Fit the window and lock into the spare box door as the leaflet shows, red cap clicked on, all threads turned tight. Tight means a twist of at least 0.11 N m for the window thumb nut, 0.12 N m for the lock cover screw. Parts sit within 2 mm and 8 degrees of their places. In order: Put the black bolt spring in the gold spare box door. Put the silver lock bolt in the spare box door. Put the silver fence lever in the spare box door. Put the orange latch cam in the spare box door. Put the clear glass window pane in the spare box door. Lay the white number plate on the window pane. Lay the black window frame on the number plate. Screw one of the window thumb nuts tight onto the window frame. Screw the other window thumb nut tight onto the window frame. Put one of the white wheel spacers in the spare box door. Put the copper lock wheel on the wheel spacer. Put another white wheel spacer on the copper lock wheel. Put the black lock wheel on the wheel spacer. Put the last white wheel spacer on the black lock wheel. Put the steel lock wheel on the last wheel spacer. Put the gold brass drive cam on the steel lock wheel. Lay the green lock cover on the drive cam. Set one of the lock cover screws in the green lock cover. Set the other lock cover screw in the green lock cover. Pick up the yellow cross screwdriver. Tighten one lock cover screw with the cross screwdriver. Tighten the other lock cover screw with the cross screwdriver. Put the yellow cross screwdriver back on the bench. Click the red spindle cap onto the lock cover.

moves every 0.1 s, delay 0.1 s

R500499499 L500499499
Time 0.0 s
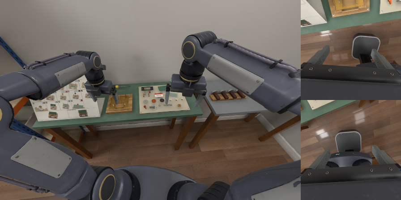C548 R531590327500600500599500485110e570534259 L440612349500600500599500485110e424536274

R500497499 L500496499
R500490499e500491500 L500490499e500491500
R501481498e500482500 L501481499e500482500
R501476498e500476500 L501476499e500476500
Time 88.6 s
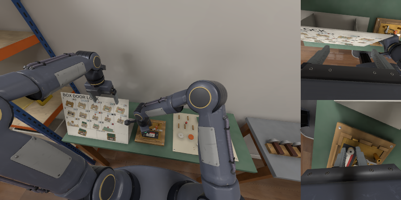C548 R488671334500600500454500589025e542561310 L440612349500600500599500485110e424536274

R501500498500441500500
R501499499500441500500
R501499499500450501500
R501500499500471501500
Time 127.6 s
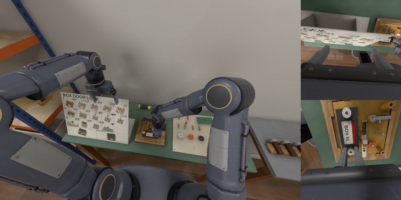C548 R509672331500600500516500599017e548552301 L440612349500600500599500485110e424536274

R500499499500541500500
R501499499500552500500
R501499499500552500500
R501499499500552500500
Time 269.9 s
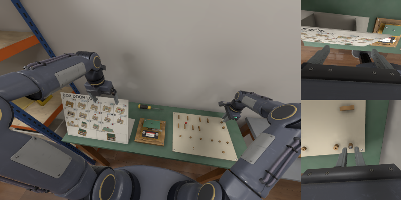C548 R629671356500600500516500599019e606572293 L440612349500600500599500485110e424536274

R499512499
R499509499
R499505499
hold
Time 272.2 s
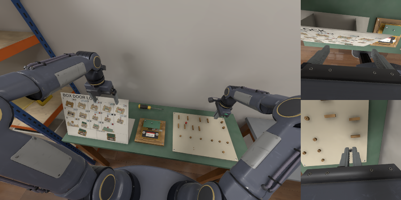C548 R603660355500600500516500599008e595559289 L440612349500600500599500485110e424536274

R442499495
R443499495
R444499496
R443499495
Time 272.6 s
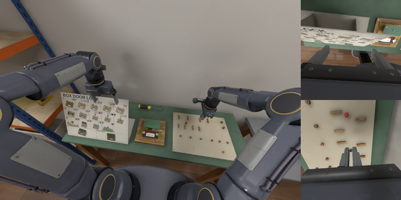C548 R579660353500600500516500599008e587554291 L440612349500600500599500485110e424536274

R444500495
R444500495
R444499495
R444499495
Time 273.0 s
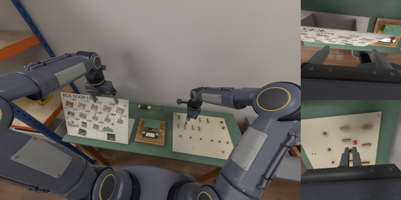C548 R556660352500600500516500599008e578552295 L440612349500600500599500485110e424536274

R443499495
R444499495
R444500495
R445500495
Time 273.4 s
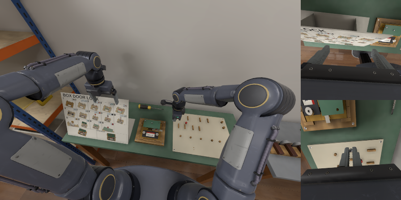C548 R532660351500600500516500599008e566552299 L440612349500600500599500485110e424536274

R449500496
R455500496
R471505497
R486509498
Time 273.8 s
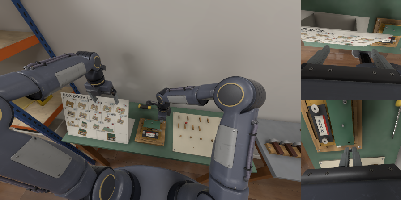C548 R515661350500600500516500599008e557554302 L440612349500600500599500485110e424536274

R496508499
hold
hold
hold
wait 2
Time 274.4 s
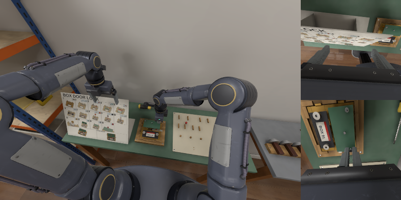C548 R513663350500600500516500599008e554555304 L440612349500600500599500485110e424536274

R502500499
hold
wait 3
R501500498
R502501498
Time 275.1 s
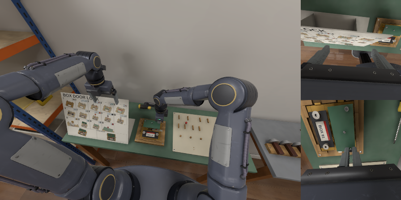C548 R514664349500600500516500599008e555555304 L440612349500600500599500485110e424536274

hold
R501501499
R500501499
R500501499
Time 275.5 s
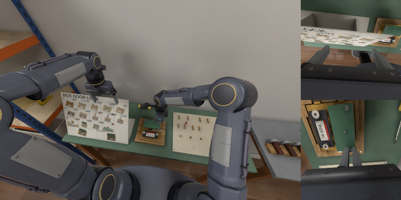C548 R514664349500600500516500599008e555555304 L440612349500600500599500485110e424536274

R501501499
hold
hold
R501500500
R500500500
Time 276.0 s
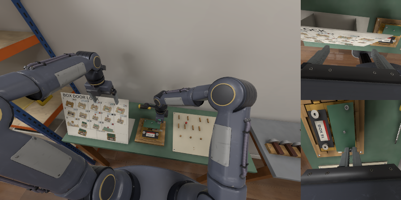C548 R514665349500600500516500599008e555556305 L440612349500600500599500485110e424536274

hold
R500500499
R500501498
hold
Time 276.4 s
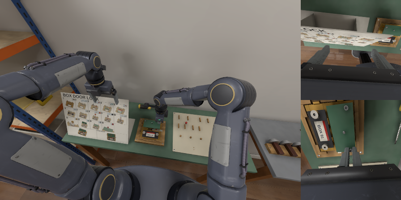C548 R514665350500600500516500599008e554556305 L440612349500600500599500485110e424536274

R501500499
R501500500
hold
R501501500
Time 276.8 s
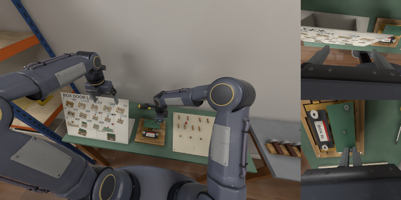C548 R514666350500600500516500599008e554556305 L440612349500600500599500485110e424536274

hold
R500500499
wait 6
R500499499500500500510
R500499499500500500507
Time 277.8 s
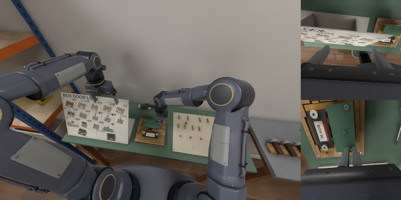C548 R514666349500600500516500599008e554556305 L440612349500600500599500485110e424536274

hold
hold
R501496499 L504499498500500499460
R501490499 L510500496500500497460
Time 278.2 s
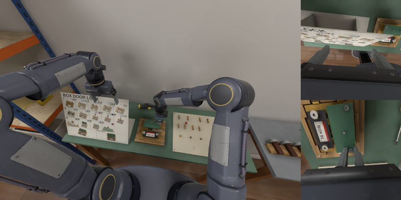C548 R514665349500600500516500599015e554556305 L441612349501600500599499485110e424536274

R501487499 L513501495500500496460
Re509500500 L509500496500500497460
Re513506505 L503499498500500499463
R501497500500500500528 L507500498499500498500
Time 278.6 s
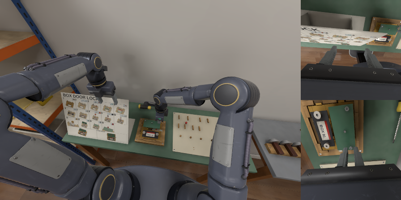C548 R514662350500600500516500599015e557556305 L444613348504600500599496485059e424536274

R499486503e507500499 L524502493499500492500
R495478510502500499500e500498498 L541504488498500486500
R489485522503500497500 L551504485498500483500
R482497533504500496500 L554505485497500482500
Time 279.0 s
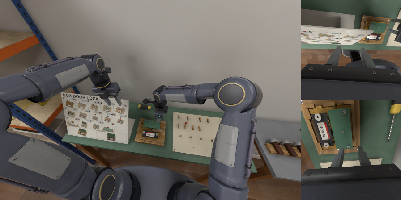C547 R511656355502600502516497599043e557556306 L458614344521598497597479485051e424536274

R479507541504500495500 L553505485497500482500
R476509545505500495500 L555504485497500481500
R476510545505500495500 L553503485498500481500
R476510545506500495500 L554503484498500481500
